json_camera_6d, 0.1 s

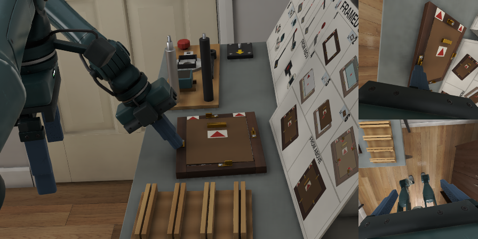R -157 44 718, 9 88 47, 11 46 -88, 110. L -7 42 1158, 58 72 39, 82 -50 -28, 0. Base. Camera 1415, -9 -88 -47
{"right": {"position": [-0.157, 0.044, 0.718], "rotation": [0.990, -0.130, 0.055, 0.109, 0.460, -0.881], "gripper": 0.110}, "left": {"position": [-0.007, 0.042, 1.158], "rotation": [0.007, -0.480, 0.877, 0.817, -0.503, -0.282], "gripper": 0.000}, "base": [0.000, 0.000, 0.000]}

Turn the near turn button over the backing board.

{"right": {"position": [-0.157, 0.044, 0.718], "rotation": [0.990, -0.130, 0.055, 0.109, 0.460, -0.881], "gripper": 0.110}, "left": {"position": [0.004, 0.042, 1.159], "rotation": [0.007, -0.480, 0.877, 0.817, -0.503, -0.281], "gripper": 0.000}, "base": [0.000, 0.000, 0.000]}
